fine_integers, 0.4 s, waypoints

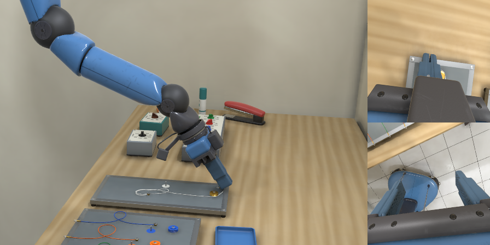R 428 -108 210, 18 6 -98, 41 -91 2, 94. L 529 491 39, 46 33 -82, 58 -81 1, 2. Base. Camera 1263 -411 561, -66 68 -31, 71 70 3
42846,-10842,21043,-30322,-6551,-2957,9400,52923,49092,3921,-27066,-8753,-8417,151,0,0,0

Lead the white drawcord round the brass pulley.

42830,-10888,21051,-30320,-6549,-2965,9400,47404,45104,4425,-27546,-8826,-7397,32,15,-5,-6
